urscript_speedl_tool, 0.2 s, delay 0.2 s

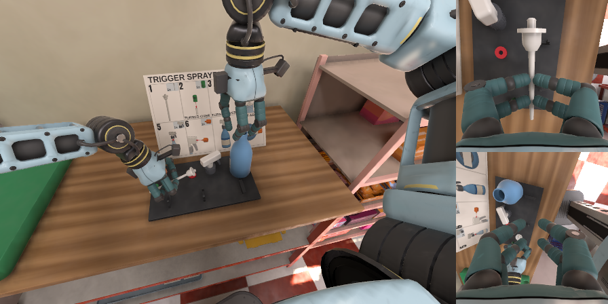R 26 233 305, 0 100 0, 43 0 -90, 18, tips 19 -17 131, 19 17 131, -19 17 131, -19 -17 131. L -157 427 288, 33 94 10, 29 0 -96, 1, tips 19 8 108, 19 -9 108, -19 -9 108, -19 8 108. Head -25 45. Camera 502, 0 71 70, 100 0 0

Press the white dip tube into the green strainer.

speedl(in_tool([-0.195, -0.112, 0.024, -0.01, 0.00, -0.92]), a=5) # right
rq_move(214) # right
set_thumb([0.000, 0.000, 0.000]) # right
set_index([0.000, 0.000, 0.000]) # right
set_middle([0.000, 0.000, 0.000]) # right
set_ring([0.000, 0.000, 0.000]) # right
speedl(in_tool([-0.002, -0.051, -0.058, 0.54, 0.97, -0.53]), a=5) # left
rq_move(255) # left
set_thumb([0.000, 0.000, 0.000]) # left
set_index([0.000, 0.000, 0.000]) # left
set_middle([0.000, 0.000, 0.000]) # left
set_ring([0.000, 0.000, 0.000]) # left
set_head([0.00, 0.00])
